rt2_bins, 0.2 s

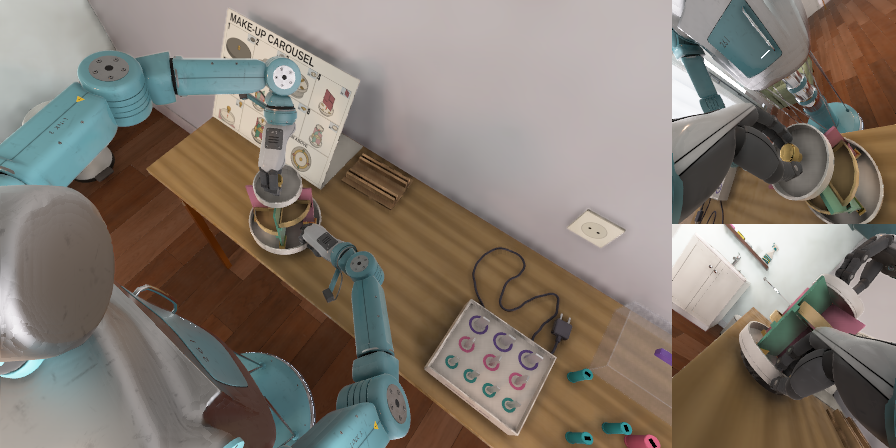R 456 66 45, 8 46 -88, 15 87 47, 1, tips 15 36 124, 23 52 125, 7 52 124. L 470 158 227, 0 0 -100, 84 54 1, 33, tips 15 -23 125, 24 -71 126, 6 -70 125. Base. Camera 172 -249 923, 37 29 -88, 63 -78 1

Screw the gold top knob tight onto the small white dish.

0 128 128 128 128 128 128 255 128 128 128 128 128 128 128 128 128 128 128 129 128 127 211 168 128 128 128 128 128 128 128 128 128 128 128 128
